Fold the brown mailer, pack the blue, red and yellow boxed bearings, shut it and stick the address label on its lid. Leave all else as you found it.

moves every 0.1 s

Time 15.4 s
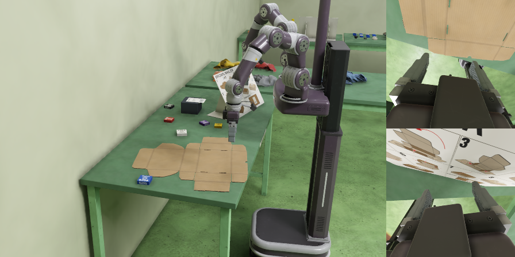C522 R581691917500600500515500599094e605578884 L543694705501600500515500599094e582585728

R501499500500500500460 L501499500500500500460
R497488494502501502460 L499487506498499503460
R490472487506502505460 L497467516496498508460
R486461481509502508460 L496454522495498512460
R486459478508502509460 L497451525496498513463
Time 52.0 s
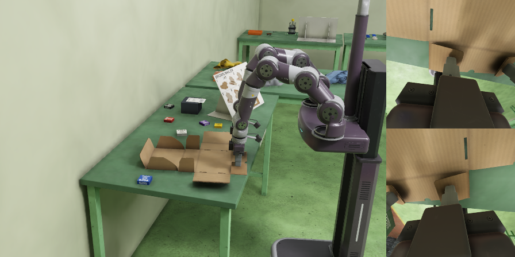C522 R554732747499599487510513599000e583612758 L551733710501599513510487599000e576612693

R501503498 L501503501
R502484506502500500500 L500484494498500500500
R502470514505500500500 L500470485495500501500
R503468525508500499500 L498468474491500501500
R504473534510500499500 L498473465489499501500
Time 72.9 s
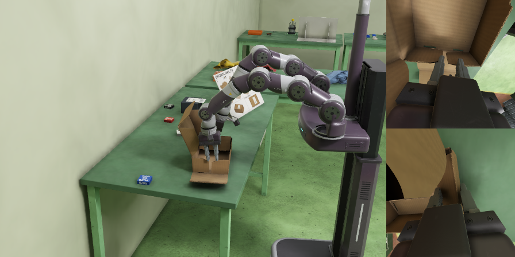C522 R522725757475597495512508599042e577615762 L521720699514599498598486486029e566622688

R494516504511500500503
R495509505511500503500
R497502506513500505506
R498497505514499509500
R499496504514498511504
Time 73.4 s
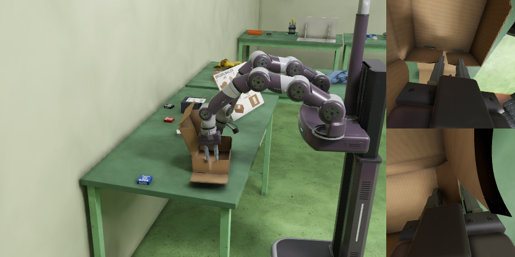C522 R519729759468593518512486598050e577619755 L521720699514599498598486486029e566621688

R500496504514497512500
R500495505514497513500
R500495505513496513500
R501495506512496512500
R502496513507497508500
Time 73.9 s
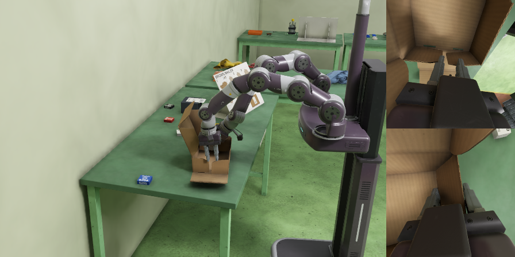C522 R519726760445576534512466593055e583623749 L521720699514599498598486486029e566621688

R503498519503499503500
R502499516
R501500509
hold
hold
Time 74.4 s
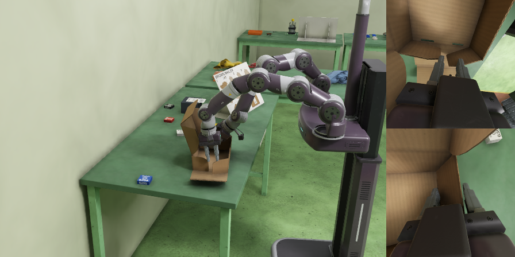C522 R519726765443574535511465593054e585623752 L522720699516599498598484487030e566622688

hold
R500501504
R501502505
R501505505502501500500
R501507505504501500500
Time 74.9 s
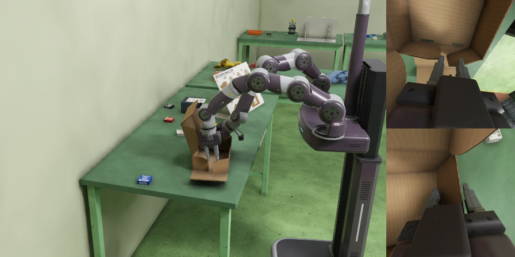C522 R519727765442574535512465593054e584624752 L522720699516599498598484487030e566622688

R501507505505500499500
R501507505506500499500 L502507500
R501506505505501499500
R500505504
R500506502500500500500
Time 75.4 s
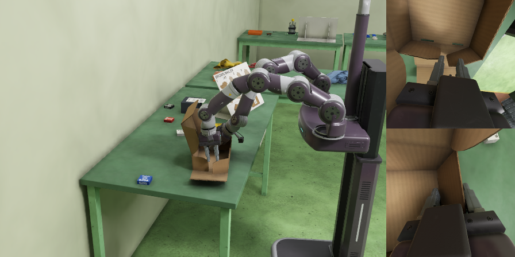C522 R519729766443572540512458590054e583627750 L522720699516599498598484487029e566622688

R500508501498500500500
R500509499495501501500
R500509497494501501500
R500509497496500501500
R499508498
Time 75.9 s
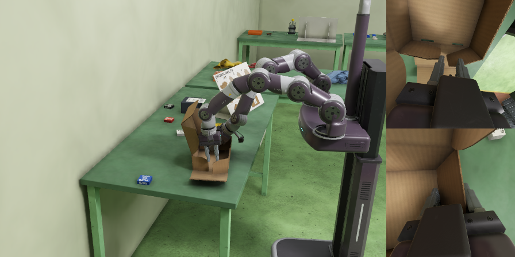C522 R519730765443574535512465593055e584626751 L522720699515599497598484486029e566623688

R499503497
R499499496501501500500
R500496494499503495500
R502493492496505490500
R506491490491505489500
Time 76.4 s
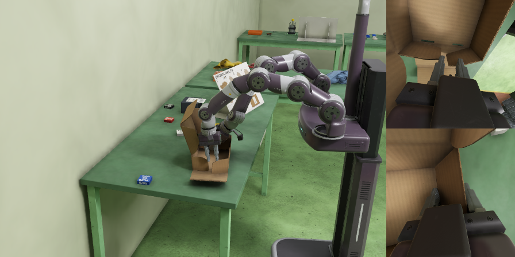C522 R520728764451580534512467594056e582623751 L521720699515599497598485486028e566622688

R509490488487504489500
R511490488486503489500
R510490489487502491500
R505493493492502495500
R502497497497501498500
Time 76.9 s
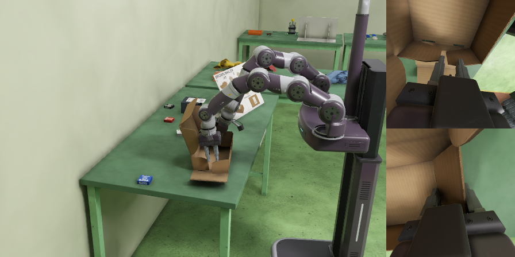C522 R525724759467593517513487598055e580613755 L521721699515599497598484486028e566622688

hold
R501500500
L503504500
L502492500501500504500
R501500500499500499490 L500481501502501509540
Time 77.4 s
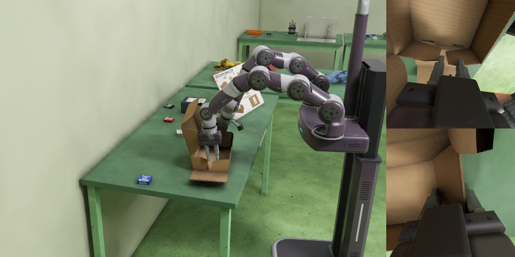C522 R524724759468593516513488598055e580612755 L522718699512599498598488486029e567620688

R501501502495500498490 L496480505502501511540
R500505505491501496490 L494489509502500510540
R498507507489502495500 L495497508501500506514
R497506506489502496500 L497499503
R498503503493501498500
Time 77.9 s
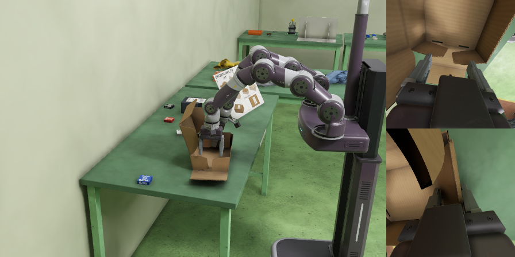C522 R524727761475597500515504599046e577614762 L519714702500600500599500485082e571612689

hold
hold
hold
hold
hold
R501499501
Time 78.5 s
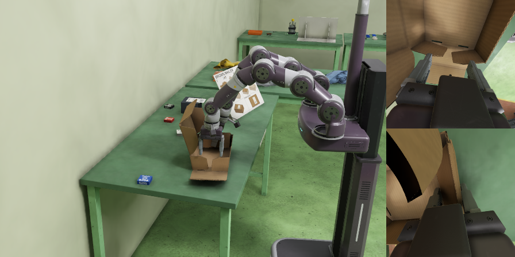C522 R524727761476597499515505599045e577614763 L519714702500600500599500485082e571612688

L502500499
R502499501
hold
hold
hold
L498505503500498501500
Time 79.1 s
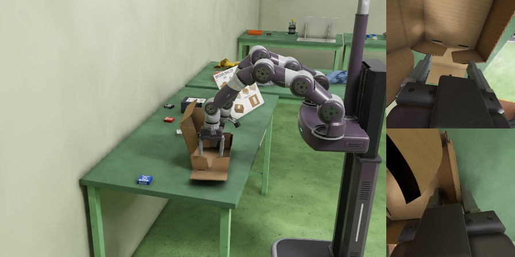C522 R524727761476597499515505599044e577614763 L519715702500600500599500485082e571612688

L496511506500497501493
R501500500500500500497 L498512505500498500500
R500499500500500500496 L501509502500499500490
R501499500500500500509 L503508501
L505510501500500499491
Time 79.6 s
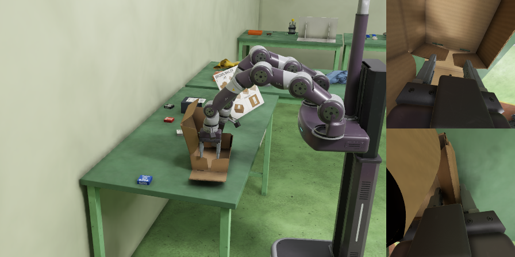C522 R524727761476597499515505599041e577614763 L518718703499600500599501488064e570616690

hold
L500500500500500500500
hold
hold
L502501499
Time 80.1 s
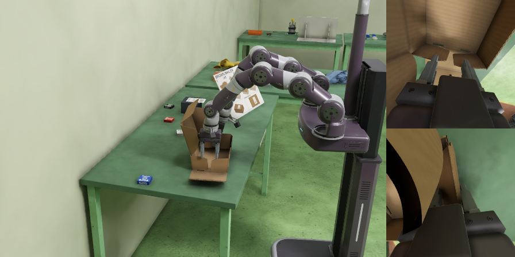C522 R524727761476597499515505599043e577614763 L518719704498600500599501488055e570616690

hold
hold
R500499499 L504506501500500499500
R500498499 L506513503500500498500
R499498499 L507515505
R499499499 L507516505
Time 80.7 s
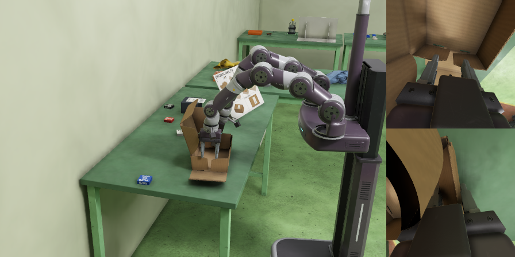C522 R524727761476597499515505599043e576614763 L518719705498600500599502488054e569617691

L507516504
hold
hold
hold
L507515499500502495496
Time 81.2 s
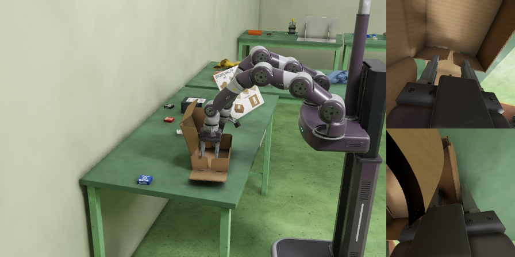C522 R524727761476597499515505599043e576615763 L518719706497600499599502488053e570617691

L509515499500503494490
L509515498500502493500
L509512498500501493500
L509512498
hold
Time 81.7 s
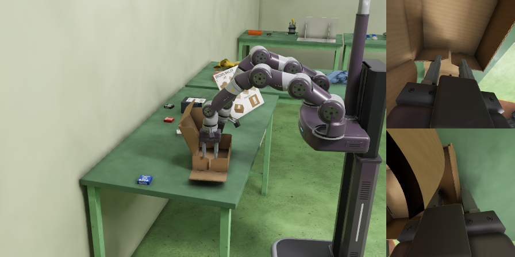C522 R524727761476597499515505599043e576615763 L518720706502600499599498486043e569619691

hold
R497498502500500501497
R494499505501499501496
R493505506504499500500
R494510506508500500506
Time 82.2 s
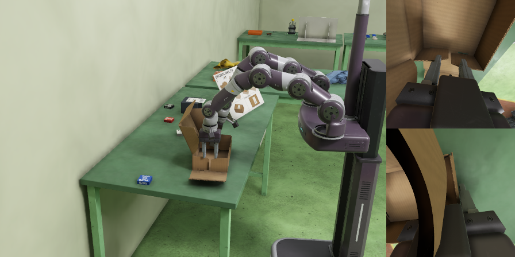C522 R521729763476597502514501599040e576616764 L519720706503600499599497486043e569619691

R497507506511500502500
R498501505513499505504
R498498503513499508500
R499496503513498510504
R500496504513498511500
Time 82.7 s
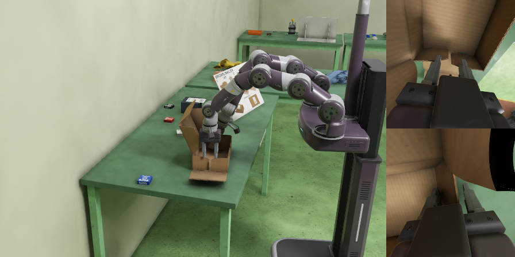C522 R520729766462590524514480597054e577618757 L519720706503600500599497486043e569619691

R500495503513497512500
R500495503513496512500
R501495504513496512500e512511491 Le497507500
R502496509509497509500
R503497517504498505500
